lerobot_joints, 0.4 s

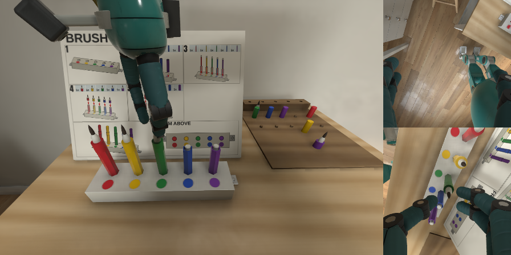R joints 77 39 -61 113 82 -99 84, 368 -55 164, 0 0 -100, 100 6 0, 25, tips 0 -22 146, 12 21 147, -12 21 147. L joints 5 129 23 107 -47 94 -60, 313 358 418, 0 -1 -100, 1 -100 1, 126, tips 0 75 145, 12 -74 147, -12 -74 147. Torso joints 486. Base. Head -24 37. Camera 188 -35 278, 73 -33 -60, -41 -91 0
{"right_j1.pos": 77.4, "right_j2.pos": 39.3, "right_j3.pos": -61.0, "right_j4.pos": 113.3, "right_j5.pos": 81.9, "right_j6.pos": -99.4, "right_j7.pos": 83.6, "right_grip.pos": 20, "right_thumb_x.pos": 0.0, "right_thumb_y.pos": -21.6, "right_thumb_z.pos": 145.6, "right_index_x.pos": 11.5, "right_index_y.pos": 20.7, "right_index_z.pos": 146.7, "right_middle_x.pos": -11.5, "right_middle_y.pos": 20.6, "right_middle_z.pos": 146.6, "left_j1.pos": 5.5, "left_j2.pos": 129.2, "left_j3.pos": 22.5, "left_j4.pos": 107.4, "left_j5.pos": -46.6, "left_j6.pos": 93.6, "left_j7.pos": -60.4, "left_grip.pos": 100, "left_thumb_x.pos": 0.0, "left_thumb_y.pos": 75.1, "left_thumb_z.pos": 145.5, "left_index_x.pos": 11.5, "left_index_y.pos": -74.1, "left_index_z.pos": 146.5, "left_middle_x.pos": -11.5, "left_middle_y.pos": -74.1, "left_middle_z.pos": 146.5, "t1.pos": 486.4, "forward.pos": 0.0, "left.pos": 0.0, "turn_left.pos": 0.0, "pan.pos": -24.0, "tilt.pos": 36.6}

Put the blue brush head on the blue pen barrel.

{"right_j1.pos": 76.7, "right_j2.pos": 53.2, "right_j3.pos": -60.5, "right_j4.pos": 122.2, "right_j5.pos": 87.0, "right_j6.pos": -96.3, "right_j7.pos": 86.5, "right_grip.pos": 20, "right_thumb_x.pos": 0.0, "right_thumb_y.pos": -21.2, "right_thumb_z.pos": 145.2, "right_index_x.pos": 11.5, "right_index_y.pos": 20.6, "right_index_z.pos": 146.7, "right_middle_x.pos": -11.5, "right_middle_y.pos": 21.2, "right_middle_z.pos": 146.6, "left_j1.pos": 6.0, "left_j2.pos": 129.0, "left_j3.pos": 22.5, "left_j4.pos": 107.5, "left_j5.pos": -46.7, "left_j6.pos": 93.9, "left_j7.pos": -60.2, "left_grip.pos": 100, "left_thumb_x.pos": 0.0, "left_thumb_y.pos": 75.1, "left_thumb_z.pos": 145.5, "left_index_x.pos": 11.5, "left_index_y.pos": -74.1, "left_index_z.pos": 146.5, "left_middle_x.pos": -11.5, "left_middle_y.pos": -74.1, "left_middle_z.pos": 146.5, "t1.pos": 485.7, "forward.pos": -0.1, "left.pos": -0.2, "turn_left.pos": 0.0, "pan.pos": -24.0, "tilt.pos": 36.6}
